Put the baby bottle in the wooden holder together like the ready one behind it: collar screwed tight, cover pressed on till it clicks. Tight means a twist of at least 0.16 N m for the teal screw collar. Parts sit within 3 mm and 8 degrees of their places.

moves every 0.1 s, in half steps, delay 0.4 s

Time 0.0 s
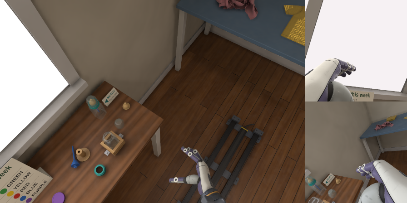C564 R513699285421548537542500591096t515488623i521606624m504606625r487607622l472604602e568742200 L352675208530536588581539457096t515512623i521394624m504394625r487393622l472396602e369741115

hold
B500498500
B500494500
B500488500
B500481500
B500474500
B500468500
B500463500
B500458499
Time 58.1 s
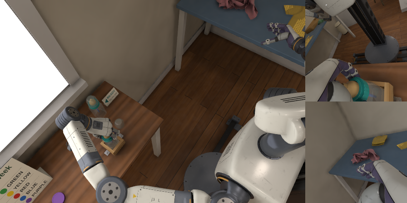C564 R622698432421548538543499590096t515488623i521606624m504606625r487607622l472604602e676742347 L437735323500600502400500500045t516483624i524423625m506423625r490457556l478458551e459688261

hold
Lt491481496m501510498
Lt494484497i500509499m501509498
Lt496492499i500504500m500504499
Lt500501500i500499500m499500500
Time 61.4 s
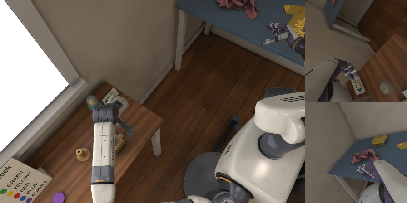C564 R623699432421548538543499590096t515488623i521606624m504606625r487607622l472604602e676742347 L450720345462592507450486414066t515494625i524413626m506413626r490460566l479461559e459677242

L504566514510460512500e497516530
L500578510510460514500
L498588506510462514500
L494592502510464512500
L494584500508468510500
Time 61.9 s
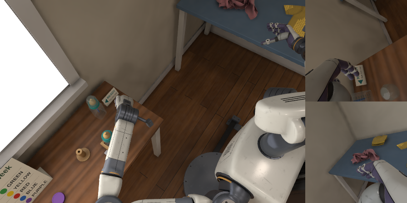C564 R623699432421548538543500590096t515488623i521606624m504606625r487607622l472604602e676742347 L453730351452587499483490402066t515494625i524413626m506413626r490460566l479461559e459677246

L494568500508474510500
L498542502506484506500
L500520500502492502500
hold
hold
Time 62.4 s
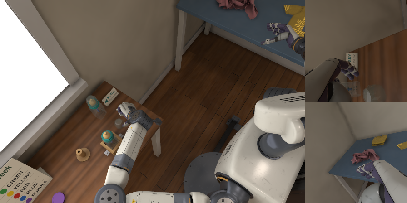C564 R622699432421548538543499590096t515488623i521606624m504606625r487607622l472604602e676742347 L451751351445583490514498401066t515494625i524413626m506413626r490460566l479461559e458688254

L488516496500500502500e500500498
L476530491
L472538489t500493500i499503500m500504499r500500499
L476534491t500497500i500503500m500503500r500500501
L480532495t500490500i499505500m500505500r500500499l500500499
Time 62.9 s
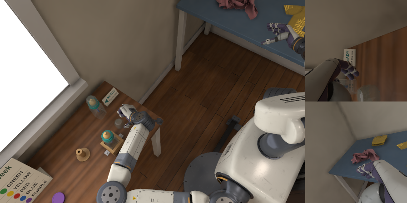C564 R623699432421548538543500590096t515488623i521606624m504606625r487607622l472604602e676742347 L451755351444582488520500402066t515494625i524413626m506413626r490460566l479461559e458693256

L482528497t500501500i500500499m500501500r500500501l501500500
L488518496i500499500
Li500499500m500499500l500500501
Lm500499500
Lt500496500i500505500m500505500
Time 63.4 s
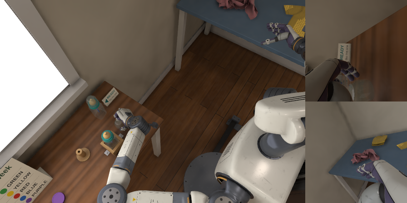C564 R622699432421548538543499590096t515488623i521606624m504606625r487607622l472604602e676742347 L445763350444582488520500402055t515487625i523417626m506417625r490460565l478461559e458696255

hold
Li500505500m500505500
Lt500496500i500505500m500505500
Lt500496500i500505500m500505500
Li500505500m500505500
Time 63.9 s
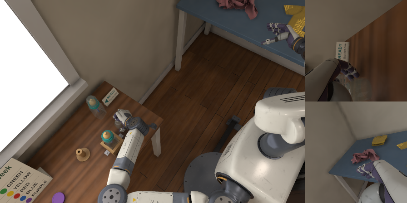C564 R623699432421548538543500590096t515488623i521606624m504606625r487607622l472604602e676742347 L444765349444582488520500402055t515489625i523418625m506419625r490460566l478461560e459697254

Lt500499500i500501500m500501500
Lt500488498i500504499m500504498r500500498l501499498
Lt501476495i499509498m500509497r500500497l501500497
Lt502470493i499513498m500513496l501500497
Li499514497m500514496r500500497l501500497
Lt502472493i499516497m500516496r500500497
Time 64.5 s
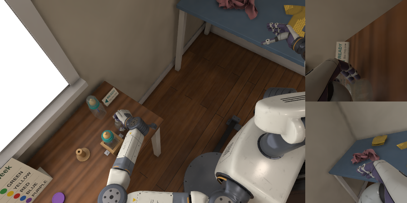C564 R622699432421548538543500590096t515488623i521606624m504606625r487607622l472604602e676742347 L444764349444582488520500402047t515486625i523424626m506424626r490460566l478461560e459697254

Lr500500497l500500498
Lr500500497l500500498
hold
Lt503471492r500499497l500499498
L500488500500498500500
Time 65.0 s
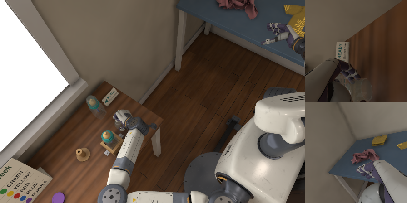C564 R622699432421548538543499590096t515488623i521606624m504606625r487607622l472604602e676742347 L444764349444582488520500402042t515482624i524425625m506425625r490460562l479461556e459697254

L500468500
L500438502500498500500r499499498l500499499
Re500500502 L500416500500496500500e498452494
L500400500500496500500e500442494
L500394498500496500500i498514497r500499499l500499499e500444490
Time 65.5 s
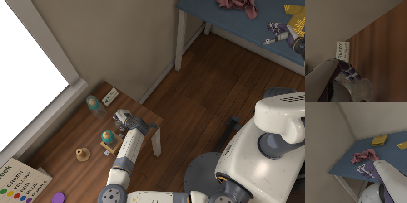C564 R622699432421548538543499590096t515488623i521606624m504606625r487607622l472604602e676742347 L444763349444582488520500402041t516482624i524426625m507426625r491459558l479460553e459697254

L500392494500496500500e502446486
L498392490500494500500e504444486
L495394484500494500500e505448482
L493394478500494500500e507448478
L491402462500492500500
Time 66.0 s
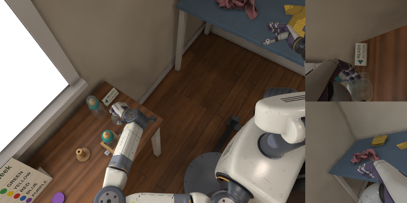C564 R623699432421548538543500590096t515488623i521606624m504606625r487607622l472604602e676742347 L444741349444582487523500403041t516482624i524426625m507426625r490458556l478458551e458686252

L486418442500490500500
L481444425500488498500
L479474413500488498500
L479500419500490500500
L484518439500492500500
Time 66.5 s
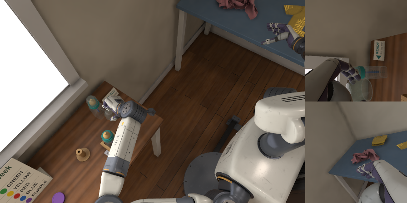C564 R623699432421548538543500590096t515488623i521606624m504606625r487607622l472604602e676742347 L442715343445582484529501404041t516482624i524426625m507426625r490458556l478458551e459673247

L491520464e507508468
L498512486e504502486
L500504498500498500500e502494498
Le500496502
hold
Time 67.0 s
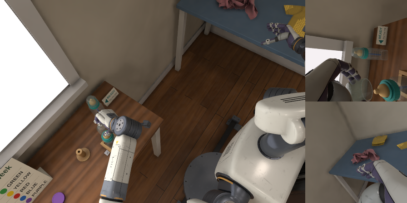C564 R622698432421548538543499590096t515488623i521606624m504606625r487607622l472604602e676742347 L438712324447582480536501407041t516482624i524426625m507426625r490458556l478458551e462674230

L500502500
L500524500
L500548500
L500556500
L500548498
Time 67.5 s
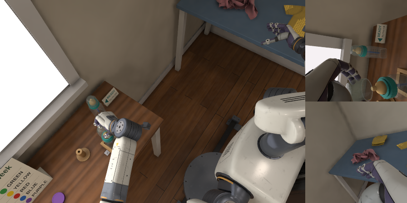C564 R622699432421548538543500590096t515488623i521606624m504606625r487607622l472604602e676742347 L438713323447582480537501407041t516482624i524426625m507426625r490458556l478458551e462673228

L500536500
L500526500
L500514500
hold
hold
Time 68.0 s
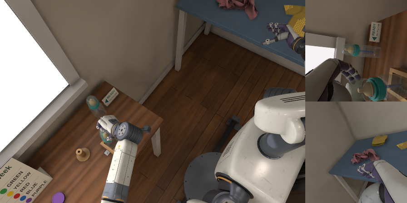C564 R622699432421548538543500590096t515488623i521606624m504606625r487607622l472604602e676742347 L438724323447582479537501407042t516483624i524426625m507426625r490458556l478458551e462677228

hold
L500502500
L500508500
L500514500t504470492m499515495r500499500
L500518500
L500522500
L500526500
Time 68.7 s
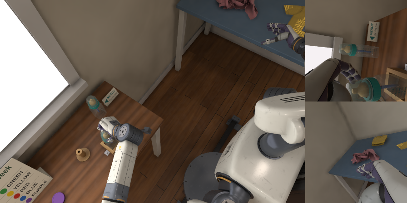C564 R622699432421548538543500590096t515488623i521606624m504606625r487607622l472604602e676742347 L438726323447582480537501407043t516484624i524426625m507425625r490458556l478458551e461679228

L498528498
L498530498t504469493m500514496
L498532498
L498532496
hold
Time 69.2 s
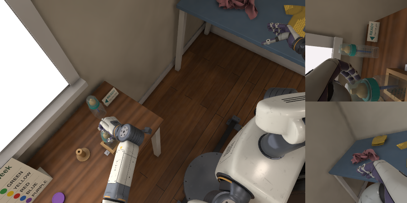C564 R623699432421548538543500590096t515488623i521606624m504606625r487607622l472604602e676742347 L438727324446582480537502407043t513484624i523426625m506426625r490457556l478458551e461680229

hold
L496526496t505475495i499511498m501512497
L496524496t502490499i500504499m500505499
L496522496t500501500i500499500m500499500
L496520496t501503500i500497500m500497500
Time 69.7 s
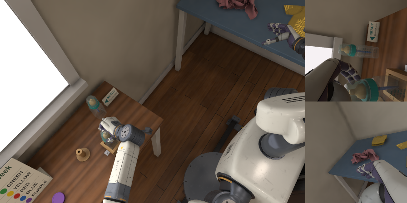C564 R623699432421548538543500590096t515488623i521606624m504606625r487607622l472604602e676742347 L438728324445581480537503407043t510484624i523426625m505425625r490457556l478458551e461681229

L496510498t501505500i500495500m500496500
L500498498t503514500i500484500m500485500r500500503l500501501
L508478502t504512500i501484500m501487500r500501504l501502505
L514458504t504507500i501490500m501491500r500502504l500502504
L524436503t502500500i500498500r500502506l501502504
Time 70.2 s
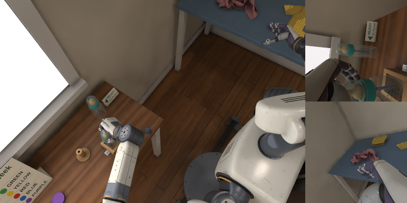C564 R623699432421548538543500590096t515488623i521606624m504606625r487607622l472604602e676742347 L438730324447582480537501407048t510487624i523424625m505423625r490457556l478458551e461681229

L534424497t501498500l501502503
L549426482i500501500r500501505e508466488
L561436466r500500502l500500502e513464478
L566446456r500500502
L564456454
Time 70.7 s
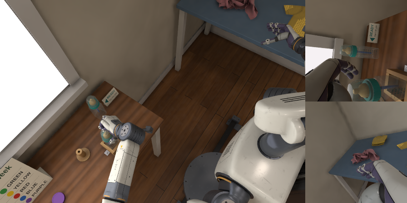C564 R622699432421548538543500590096t515488623i521606624m504606625r487607622l472604602e676742347 L440723324447582480537501407074t514498624i524408625m506410625r490459561l478461555e461678229

L553466460l500499501
L539474471
L521486483
hold
hold
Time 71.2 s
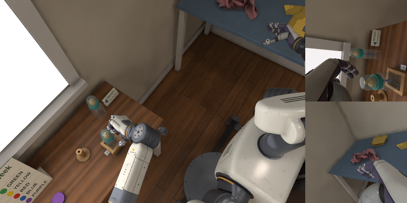C564 R623699432421548538543500590096t515488623i521606624m504606625r487607622l472604602e676742347 L455708316446582480537501407072t515497624i524409625m506409625r490460566l479462558e464671224

hold
L500500500
hold
hold
hold
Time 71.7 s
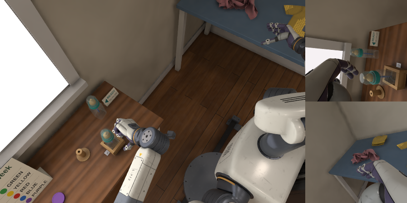C564 R622699432421548538543500590096t515488623i521606624m504606625r487607622l472604602e676742347 L460704312447582480537501407072t515497624i524409625m506409625r490459566l478461559e465670221

hold
hold
hold
hold
hold
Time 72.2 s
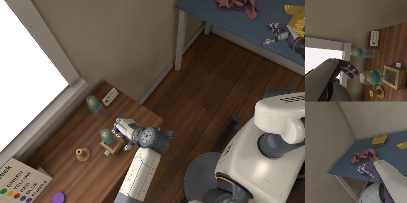C564 R622699432421548538543500590096t515488623i521606624m504606625r487607622l472604602e676742347 L460704312447582480537501407072t515497624i524409625m506409625r490459566l478461559e465670221

hold
hold
hold
hold
hold
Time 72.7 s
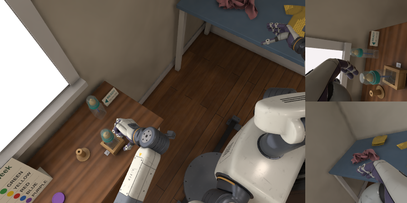C564 R622699432421548538543500590096t515488623i521606624m504606625r487607622l472604602e676742347 L460704312447582480537501407072t515497624i524409625m506409625r490459566l478461559e465670221

done
